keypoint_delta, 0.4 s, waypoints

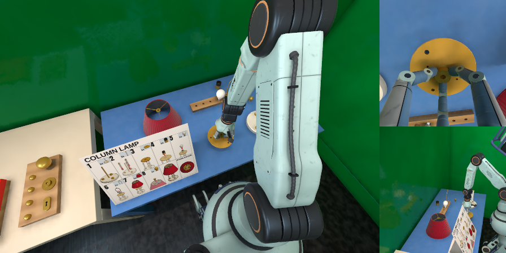R 172 730 359, 1 100 -1, -93 1 37, 25, tips 0 -21 146, 18 11 146, -17 10 146. Base. Head -18 61. Camera 793, 0 87 49, 100 0 0

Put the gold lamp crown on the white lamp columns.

R566415528487501511513500491t500522489i474484482m525485483 B500500500 E501500
